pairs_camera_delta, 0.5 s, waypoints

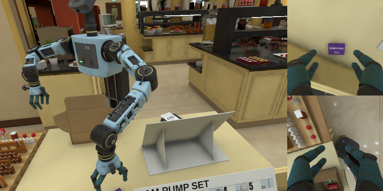R -651 59 1099, 3 90 44, 13 -44 89, 47, tips 18 -32 131, 19 32 131, -19 31 131, -19 -31 131. L -127 335 668, 2 90 44, 82 -27 51, 89, tips 18 52 131, 19 -52 131, -19 -53 131, -19 52 132. Base. Camera 1491, -3 -90 -44

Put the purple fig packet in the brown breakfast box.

R: position x=+0 y=+0 z=+1 rotation rx=+0.2 ry=+0.0 rz=+0.0 grip=-1 thumb thumb_x=+0 thumb_y=+0 thumb_z=+0 index index_x=+0 index_y=+0 index_z=+0 middle middle_x=+0 middle_y=+0 middle_z=+0 ring ring_x=+0 ring_y=+0 ring_z=+0 | L: position x=+12 y=+63 z=+30 rotation rx=+0.0 ry=+0.0 rz=-0.1 grip=+1 thumb thumb_x=+0 thumb_y=+1 thumb_z=+0 index index_x=+0 index_y=+0 index_z=+0 middle middle_x=+0 middle_y=+0 middle_z=+0 ring ring_x=+0 ring_y=+1 ring_z=+0 | base forward=-1 left=+0 turn_left=+0.0
